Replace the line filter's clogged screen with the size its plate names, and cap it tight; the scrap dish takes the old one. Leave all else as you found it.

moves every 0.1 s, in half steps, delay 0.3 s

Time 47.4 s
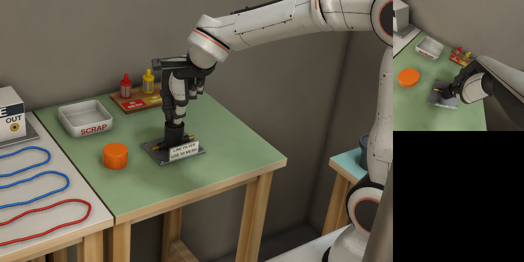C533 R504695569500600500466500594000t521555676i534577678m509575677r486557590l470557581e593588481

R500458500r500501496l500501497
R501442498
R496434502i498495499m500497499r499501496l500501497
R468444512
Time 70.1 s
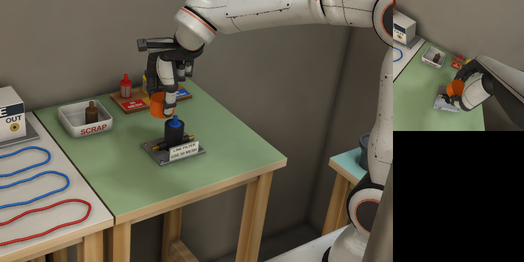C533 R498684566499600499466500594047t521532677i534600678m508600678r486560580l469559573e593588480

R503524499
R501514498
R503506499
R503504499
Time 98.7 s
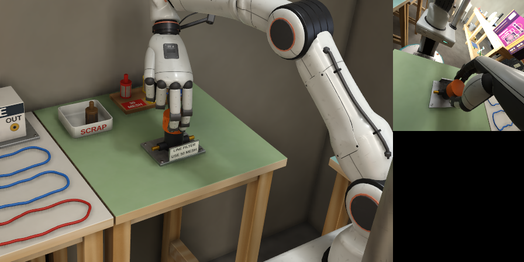C533 R504696569500600500521500402053t521529677i534603678m508603678r485561580l469559572e560616523

R502500497501408498500t501498500l501498507
R504500498501400498500
R504498498501398498500r500500503l501500504
R503498499501396498500r500500503l501500502
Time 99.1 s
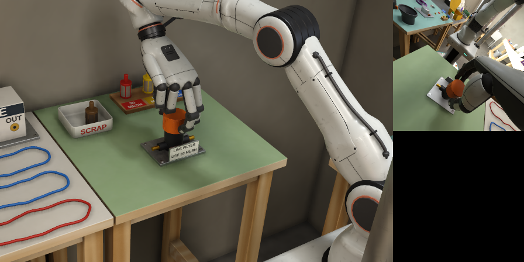C533 R504696569499600500570501429066t521522677i534610678m509610678r486557587l469557577e553619520

R503498499501398498500r500500503l500500502
R503498499501398498500r500500503l500500502
R503498499503400499500l500500502
R503498499502398501500m500499500
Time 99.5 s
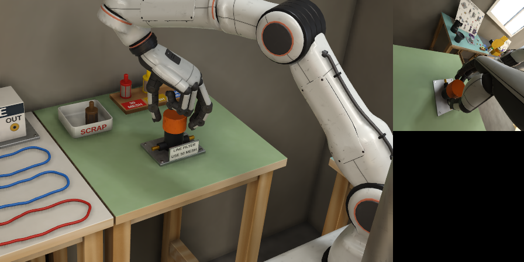C533 R504696569499600499600501498066t521523677i534610678m509610678r486557591l470556582e553612509

R502496497502396501500l501499501
R502496497502400501500
R502498497501402503500
R502498497501402503500
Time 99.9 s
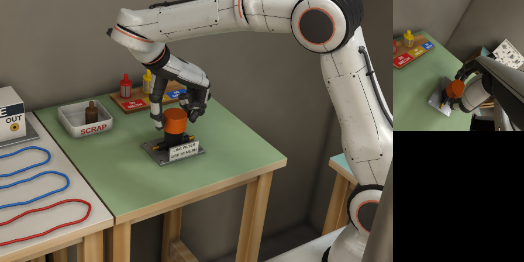C533 R504696569500600499573500568066t521523677i534610678m509610678r486557594l469556584e565599496

R504498498501402506500
R504496498501416506500
R503496499502452504500
R500496500502484504500
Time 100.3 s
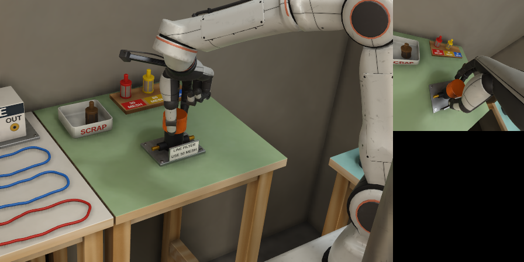C533 R504696569502600499508501600065t521523677i534610678m509609678r486557594l470555585e582590486

hold
hold
R503498499500502500500t500504500i500496500m500495500
R503498499500504500500t500505500i500495500m500494500
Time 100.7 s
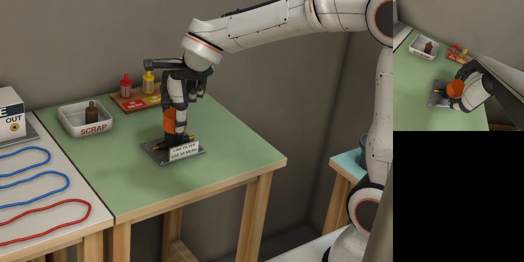C533 R504696569500600500477500597065t521523677i534610678m509609678r486557594l470555585e591588482

R501500498500506500500t500505500i500494500m500494500
R501500498500506500500t500505500i500494500m500494500
R503498499500506500500t500504500i500494500m500498500
R503498499500506500500t500504500i500499500m500499499
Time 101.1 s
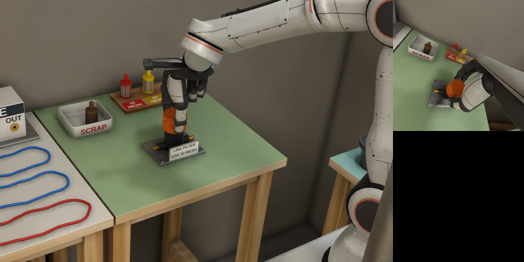C533 R504696569500600500479500598057t522527677i534606678m509604678r486557594l470555585e591588482

R503500499500506500500t500506499i499496499m500495498
R503500499500508500500t501520495i499489497m499488496r500500497l500501497
R503498499500522500500t503533491i498482496m499482495r500500496l501501496
R503498499500538500500t503538489i498480495m499480494r500500496
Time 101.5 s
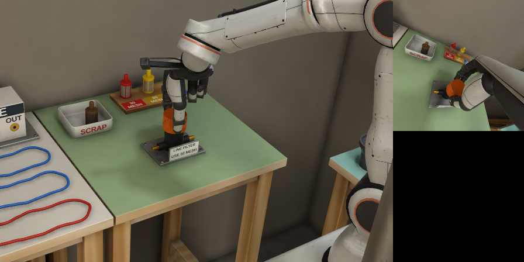C533 R504696569500600500483500599051t521530677i534603679m509603678r486557594l470555585e590588482

R503498499500560500500i497479495r500500496l501501496
R503498499498582499500t503538489i497480495r500500496
R503498499499592497500r500501496l501501497
R503498499499592497500r500501496l500501497
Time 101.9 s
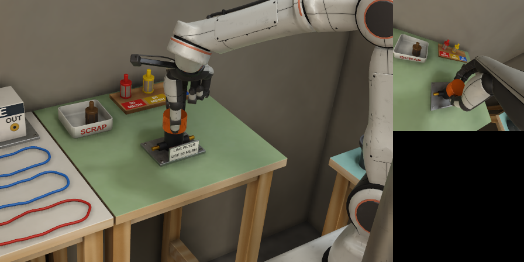C533 R504696569499600500505500600047t522532676i534600678m509600678r486557590l470556581e587589483

R503496499499592497500
R503496499499590497500t503539488r500501496l500501497
R502496501499590497500
R503496502498592499500r500501497l500501497
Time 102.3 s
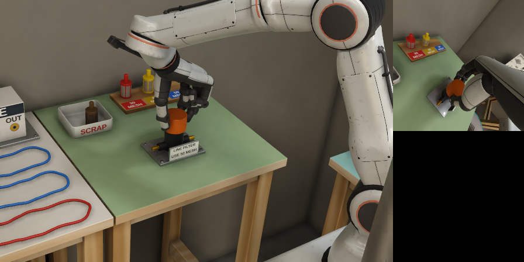C533 R504696569499600500567500574047t522531677i534600678m508599678r486558584l470558576e572595491

R504496501498590499500
R504496501498590499500r499502498
R504496501500590500500
R504494501499590502500
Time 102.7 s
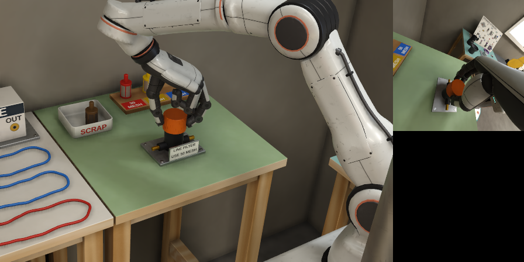C533 R504697569500600501599500514047t521531677i534600678m508600678r486559581l469559573e557606502

R504494501497582501500
R504494501497570501500
R504494498499556502500t508538489
R502494497499546502500
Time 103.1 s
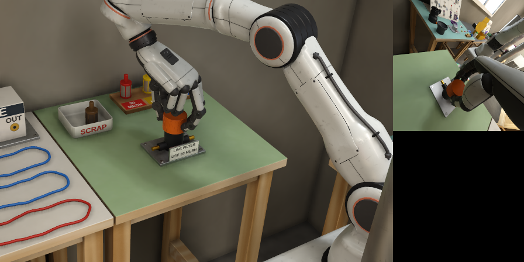C533 R504697569500600501586500449047t518532676i534600678m509600678r486560580l469559572e551616514

R501494496499538502500t515538489m499479492
R499494494499532502500t519538489
R499494494498522503500t523538489m498477492
Rt526538489
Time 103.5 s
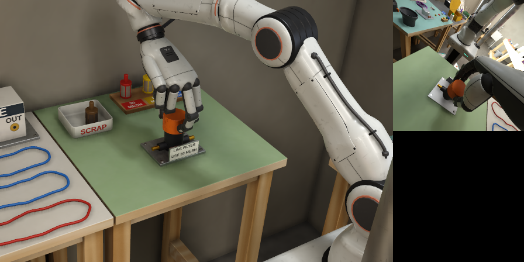C533 R504697570501600501561500421045t509533675i536598678m510602679r486560580l469559572e553620521

R503494499t524539488m498481493
hold
Rt517530493i496486497m499486496
R504494501502504501500t506510499i498495499m500496499
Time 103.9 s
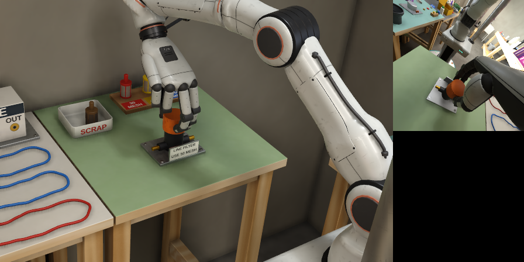C533 R504697569501600500553499415045t511532676i536598678m509599678r486560580l469559572e554620522

R504494501502500501500t499500500i500500499m501501500
R503494502499498502500t500499500i500501500m501502500
R503496502499494502500t500499500i500502500m501502500
R504494501500488500500t500498500i500502500m500502500
R504492501502480501500t502495500i500505500m500505500r500499502l500499502
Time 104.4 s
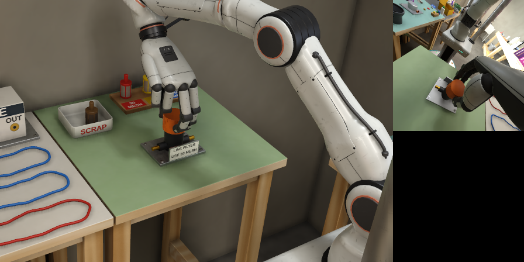C533 R504697568501600500554500416047t511530676i535599678m508599678r486560580l469559572e554620521

R503490499500472500500t507490500i499510500m500512499r501496504
R501486498500464500500t508488500i499514500m500515499r500498508l501497507
R501474498500454500500t507491500i499510500m500510500r500499506l501498505
R504460498500444500500r500500504l502497505
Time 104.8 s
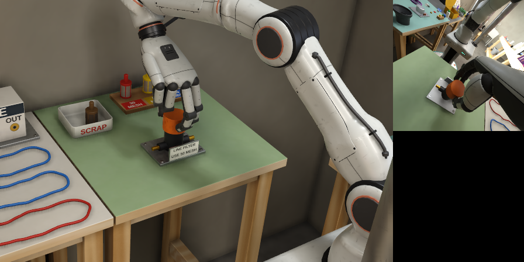C533 R504696569500600500561500421054t511528676i536603678m509604678r486560580l469559572e553620521

R509440494501438498500i499502500r500500503l501498504
R514424485501440498500t501500500r500500503
R529422471501448498500r500500503l500500502
R542434461501458498500r500500503l500501502
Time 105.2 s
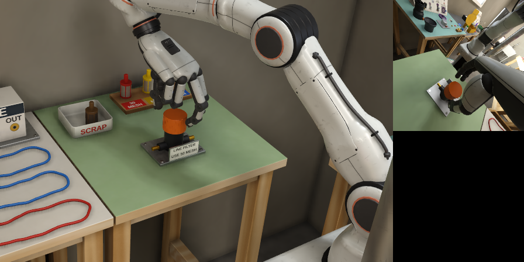C533 R504690569499600499584500446080t520516676i534616678m509618678r486557588l470556579e552617516

R542448461501468498500r500500503
R537456465501474498500l500501502
R529468471499482497500
R523476479498488499500
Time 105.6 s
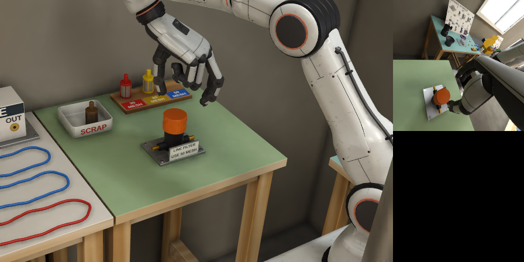C533 R509675564499600500599501483080t521516676i534617678m509618678r486557592l470555583e560605504

R516484487498492499500
R511488490498494499500
hold
R506498499
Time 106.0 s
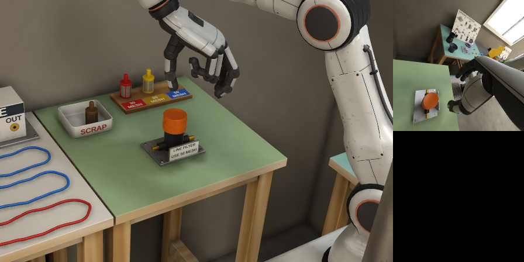C533 R515668558499600500600501498080t521516676i534617678m509618678r486557594l469556585e568597496

hold
hold
hold
hold
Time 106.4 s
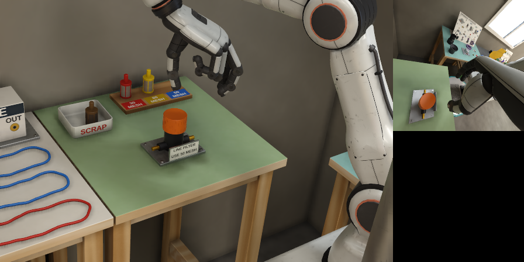C533 R516666556500600500600500501080t521516676i534617678m509618678r486557594l469556585e569597495

hold
hold
hold
hold
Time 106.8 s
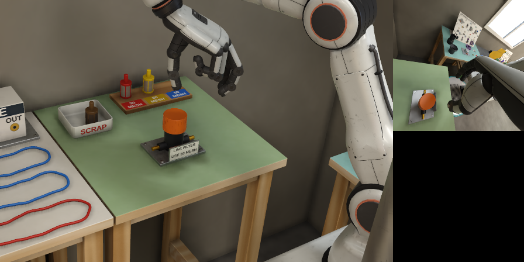C533 R516666556500600499600500501080t521516676i534617678m509618678r486557594l469556585e569597495

hold
hold
hold
hold
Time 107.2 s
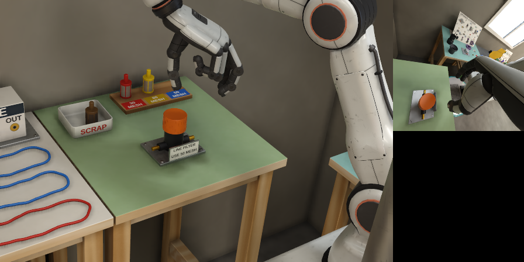C533 R516666556500600499600500501080t521516676i534617678m509618678r486557594l469556585e569597495

done
